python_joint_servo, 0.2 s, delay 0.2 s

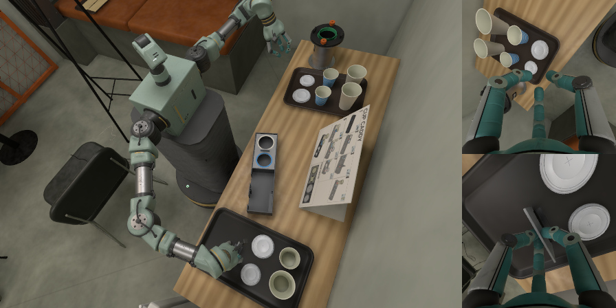R joints 88 60 -92 67 -109 102 -146, 531 -463 61, 0 21 -98, 51 -84 -18, 1, tips 0 -7 146, 10 6 147, -6 3 146. L joints 91 81 -49 124 -135 137 -128, 382 415 292, 41 0 -91, -45 -87 -20, 27, tips 0 22 147, 19 -11 146, -19 -11 146. Torso joints 298. Base. Camera 706 -468 1130, -32 33 -89, 88 45 -15
right.servo_j([1.533, 1.048, -1.606, 1.177, -1.905, 1.776, -2.547])
right.gripper.move(0.001)
right.move_thumb(0.000, -0.007, 0.146)
right.move_index(0.010, 0.006, 0.147)
right.move_middle(-0.006, 0.003, 0.146)
left.servo_j([1.591, 1.405, -0.853, 2.162, -2.348, 2.390, -2.241])
left.gripper.move(0.027)
left.move_thumb(0.000, 0.022, 0.147)
left.move_index(0.019, -0.011, 0.146)
left.move_middle(-0.019, -0.011, 0.146)
torso.move(0.298)
base.move(0.000, 0.000, 0.000)

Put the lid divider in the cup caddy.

right.servo_j([1.636, 1.058, -1.613, 1.220, -1.941, 1.875, -2.482])
right.gripper.move(0.000)
right.move_thumb(0.000, 0.006, 0.140)
right.move_index(-0.007, -0.005, 0.136)
right.move_middle(0.009, -0.005, 0.136)
left.gripper.move(0.028)
